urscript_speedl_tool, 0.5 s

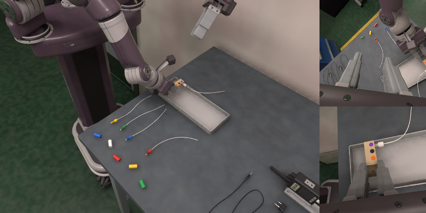R 50 669 670, 50 73 47, 68 1 -73, 19. L 108 388 595, -50 72 -49, -1 56 83, 40. Camera 720, 1 76 65, 100 -1 0

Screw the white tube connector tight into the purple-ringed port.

speedl(in_tool([0.012, -0.005, 0.007, -0.44, 0.01, 0.46]), a=5) # right
rq_move(254) # right
speedl(in_tool([0.000, 0.000, 0.000, 0.00, 0.00, 0.00]), a=5) # left
rq_move(146) # left
